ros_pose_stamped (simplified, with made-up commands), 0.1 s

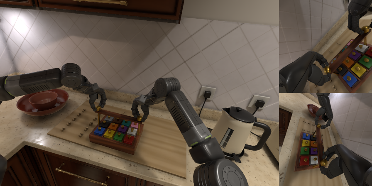R 554 -118 171, -1 -1 -100, 53 85 -1, 23, tips 14 28 124, 24 66 125, 5 66 124, -10 42 56, -22 42 51. L 556 98 170, 0 0 -100, -97 24 0, 26, tips 15 -26 124, 23 -68 125, 6 -68 125, -10 -41 60, -22 -40 55. Base. Camera 46 -227 588, 85 20 -49, 28 -96 8
right_pose: {position: {x: 0.5539, y: -0.1176, z: 0.1712}, orientation: {x: -0.277, y: -0.961, z: 0.004, w: 0.003}}
right_gripper: {position: 0.0235}
right_thumb: {thumb_x: 0.0144, thumb_y: 0.0275, thumb_z: 0.1239}
right_index: {index_x: 0.0242, index_y: 0.0661, index_z: 0.1245}
right_middle: {middle_x: 0.0055, middle_y: 0.0659, middle_z: 0.1243}
right_ring: {ring_x: -0.0100, ring_y: 0.0422, ring_z: 0.0561}
right_little: {little_x: -0.0218, little_y: 0.0417, little_z: 0.0509}
left_pose: {position: {x: 0.5562, y: 0.0980, z: 0.1699}, orientation: {x: 0.617, y: -0.787, z: 0.001, w: 0.002}}
left_gripper: {position: 0.0262}
left_thumb: {thumb_x: 0.0148, thumb_y: -0.0265, thumb_z: 0.1239}
left_index: {index_x: 0.0233, index_y: -0.0678, index_z: 0.1255}
left_middle: {middle_x: 0.0061, middle_y: -0.0676, middle_z: 0.1251}
left_ring: {ring_x: -0.0098, ring_y: -0.0412, ring_z: 0.0602}
left_little: {little_x: -0.0219, little_y: -0.0400, little_z: 0.0547}
base: {forward: 0.0000, left: 0.0000, turn_left: 0.000}

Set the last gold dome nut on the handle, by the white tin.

right_pose: {position: {x: 0.5548, y: -0.1173, z: 0.1710}, orientation: {x: -0.038, y: -0.999, z: 0.000, w: 0.002}}
right_gripper: {position: 0.0229}
right_thumb: {thumb_x: 0.0146, thumb_y: 0.0278, thumb_z: 0.1234}
right_index: {index_x: 0.0241, index_y: 0.0657, index_z: 0.1248}
right_middle: {middle_x: 0.0055, middle_y: 0.0654, middle_z: 0.1241}
right_ring: {ring_x: -0.0105, ring_y: 0.0417, ring_z: 0.0568}
right_little: {little_x: -0.0213, little_y: 0.0413, little_z: 0.0517}
left_pose: {position: {x: 0.5567, y: 0.0969, z: 0.1698}, orientation: {x: 0.786, y: -0.619, z: -0.001, w: 0.000}}
left_gripper: {position: 0.0270}
left_thumb: {thumb_x: 0.0149, thumb_y: -0.0258, thumb_z: 0.1239}
left_index: {index_x: 0.0233, index_y: -0.0679, index_z: 0.1250}
left_middle: {middle_x: 0.0061, middle_y: -0.0669, middle_z: 0.1250}
left_ring: {ring_x: -0.0098, ring_y: -0.0393, ring_z: 0.0640}
left_little: {little_x: -0.0209, little_y: -0.0389, little_z: 0.0587}
base: {forward: 0.0001, left: 0.0000, turn_left: 0.000}
